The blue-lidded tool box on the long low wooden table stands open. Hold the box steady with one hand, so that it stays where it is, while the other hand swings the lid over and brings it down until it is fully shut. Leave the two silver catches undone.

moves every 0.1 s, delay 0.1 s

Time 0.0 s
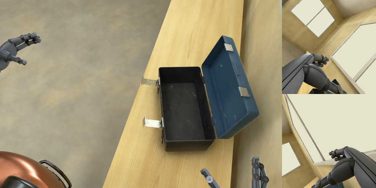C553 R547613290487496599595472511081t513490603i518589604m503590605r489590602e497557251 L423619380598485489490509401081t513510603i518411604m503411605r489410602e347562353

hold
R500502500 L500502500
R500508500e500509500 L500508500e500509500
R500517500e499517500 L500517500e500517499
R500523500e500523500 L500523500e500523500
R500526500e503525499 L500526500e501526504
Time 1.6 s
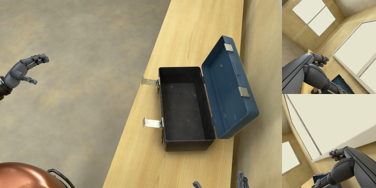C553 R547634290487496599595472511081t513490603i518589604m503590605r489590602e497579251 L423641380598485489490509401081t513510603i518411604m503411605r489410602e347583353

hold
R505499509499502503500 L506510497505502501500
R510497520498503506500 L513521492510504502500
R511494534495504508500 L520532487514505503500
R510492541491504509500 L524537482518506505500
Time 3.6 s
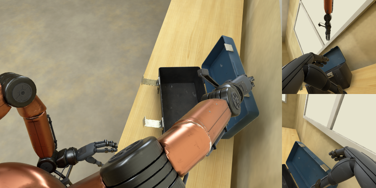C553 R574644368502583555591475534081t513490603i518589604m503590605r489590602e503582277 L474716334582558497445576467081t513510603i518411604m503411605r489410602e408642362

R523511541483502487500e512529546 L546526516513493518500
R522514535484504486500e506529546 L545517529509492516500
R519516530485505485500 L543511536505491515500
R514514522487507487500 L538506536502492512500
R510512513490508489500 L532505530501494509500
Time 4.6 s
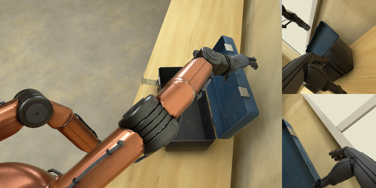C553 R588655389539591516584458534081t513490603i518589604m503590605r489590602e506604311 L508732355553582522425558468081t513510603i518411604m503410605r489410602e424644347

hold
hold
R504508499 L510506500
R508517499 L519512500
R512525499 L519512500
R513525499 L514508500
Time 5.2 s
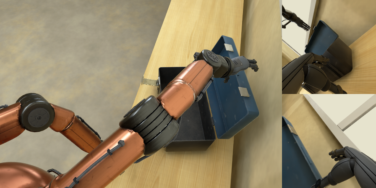C553 R591659389539591516584458534081t513490603i518589604m503590605r489590602e508608312 L513735355553582522425558468081t513510603i518411604m503410605r489410602e426650343

R511522499 L509505500
R508517500 L506503500
R505510500 L504502500
Li501497499
hold
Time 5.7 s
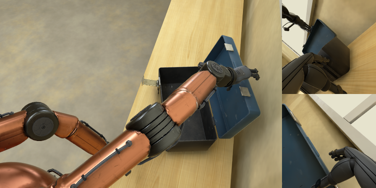C553 R595669388539591516584458534081t513490603i518589604m503590605r489590602e510615314 L517737355553582522425558468081t513510603i517413605m503410605r489410602e427653341

Li501497499
Li501496499
hold
hold
Li502495498
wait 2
R505507500
R510515501500499500500 Li502494498
R511521501 Li501494498
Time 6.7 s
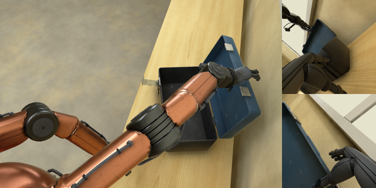C553 R597672389539591516584458535081t513490603i518589604m503590605r489590602e510619315 L517737355553582522425558468081t513510603i518412605m503410605r489410602e427653341

R510520501
R508517501
R505514500
R496508500500499499500
R485501500500500499500
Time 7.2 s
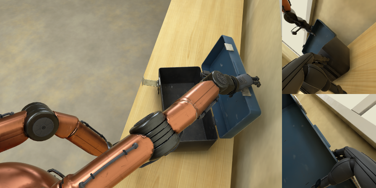C553 R600680389539591516583458535081t513490603i518590604m503590605r489590602e511628317 L517737355553582522425558468081t513510603i518410604m503410605r489410602e427653341

R474494500500502500500
R468491501500503500500 Li500496499
R463492502500505499500i501494502
R460495502500507499500i501493503 L501500500
R458498503500508499500i501492503 Li500497499
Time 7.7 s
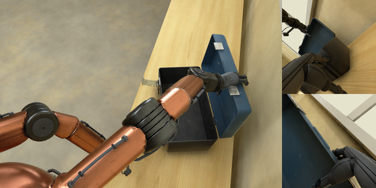C553 R584675389542589514585455528081t513490603i517594602m503590605r489590602e506611317 L517737355553582522425558468081t513510603i518410604m503410605r489410602e427653341

R458502503500508499500i501491504
R461506503500509499500i501490504 L500500500500500501500i500497499
R465510503499508499500i501489504
R469517502499505499500i502489504 Li500498499
R471522500500502498500i502489504 L501501501
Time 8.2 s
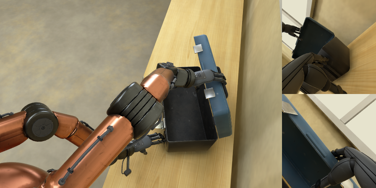C553 R565677390548587509586451515081t513490603i518587605m503590605r489590602e499606322 L517737355553582522425557468081t513510603i517409604m503410605r489410602e427653341

R472517499501501495500i500497501 Li500499500
R471514498501500493500i499504499
R473517498501500492500i499506498
R475520498501500492500e494515513 Li501499500
R477523498501500492500e495520514
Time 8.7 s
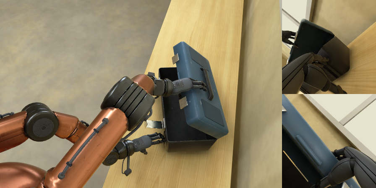C553 R552686390557581510580442514081t513489603i518586605m503590605r489590602e496608326 L517738356553582522424557468081t513510603i517410604m503410605r489410602e427653341

R478524499501500492500
R482525499502500492500 Li501499500
R485525499502500492500t500502501i500502499
R488523499501500493500
R490521499501500494500 Li501500500
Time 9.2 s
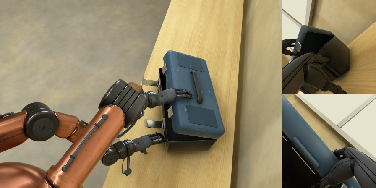C553 R542699389569571512570430513081t513488603i518587605m503590605r489590602e492620334 L517738356553582522425557468081t513510603i517410604m503410605r489410602e427653341

R493517498501501495500t500503501
R495512499501500496500t500503501
R496509499500500498500i500504499
R495507499500500499500t499503501 Li500499500
R494506500t499503501 L500500500
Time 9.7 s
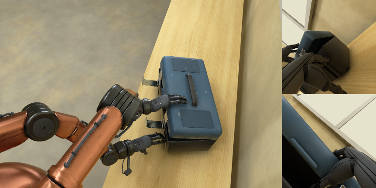C553 R539707389574566513565425511081t513489603i518587605m503590605r489590602e488631339 L517738356553582522424557468081t513510603i518412604m503410605r489410602e427653341

R493503500
R493502500t499504501 Li499499500
R493502499t499505502
R492502499
R492503499
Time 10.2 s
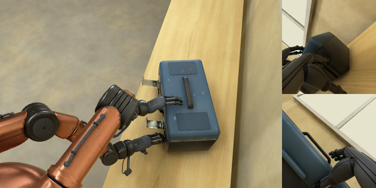C553 R535709389574566513565425511081t512490603i518589604m503590605r489590602e487632340 L517738356553582522424557468081t513510603i517412605m503410605r489410602e427654341

R492507500500500502500t500502501
R493510500499500503500t501498500
R496510500499500504500t501497499
R499509500499500505500
hold
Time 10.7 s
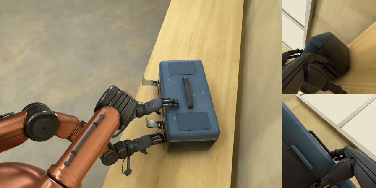C553 R532713389570570512569429512081t513490603i518589604m503590605r489590602e487634340 L517738356553582522424557468081t513510603i517412605m503410605r489410602e427654341

R500502500500500502500
R500502500
hold
R500500500i500499501m500497501 L499499499
R497491499 L493496496
R493478499499500502500i500498501 L485492493
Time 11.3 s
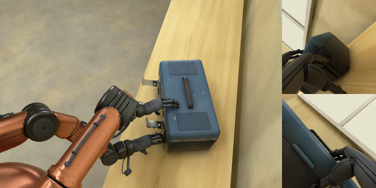C553 R532713389569571512570430512081t513490603i518590604m503591605r489590602e487632340 L517737355553582522424557468081t513510603i517412605m503410605r489410602e427652342

R490464500499500505500 L476487489
R488456500499500507500i501500500m500501500 L470483487
R489455500498500509500i500501500e506455483 L471481488
R491460499498500510500i500501500 L475482491
R495467499498500509500 L480485493
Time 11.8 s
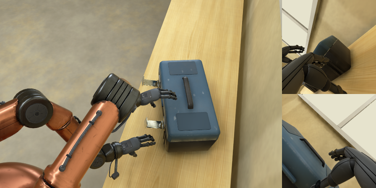C553 R526694389561579510578438514081t513490603i518589604m503590606r489590602e489610333 L503729350553582522425557468081t513510603i517412605m503410605r489410602e424639348

R496475500499500507500 L485489495
R497486500 L492493497
R499496500
hold
hold
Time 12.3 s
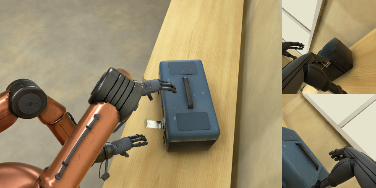C553 R524685389554584510582445514081t513490603i518589604m503590606r489590602e489604329 L498725348553582522424557468081t513510603i517412605m503410605r489410602e422635349

hold
hold
hold
hold
hold
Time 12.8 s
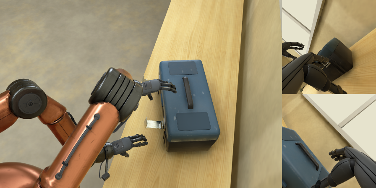C553 R524685389554584510582445514081t513490603i518589604m503590606r489590602e489604329 L498725348553582522424557468081t513510603i517412605m503410605r489410602e422635349

hold
hold
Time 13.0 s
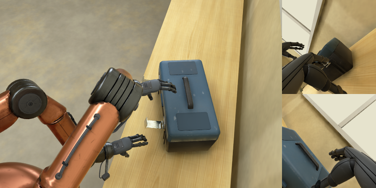C553 R524685389554584510582445514081t513490603i518589604m503590606r489590602e489604329 L498725348553582522424557468081t513510603i517412605m503410605r489410602e423635349

hold
hold
hold
hold
hold
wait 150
done
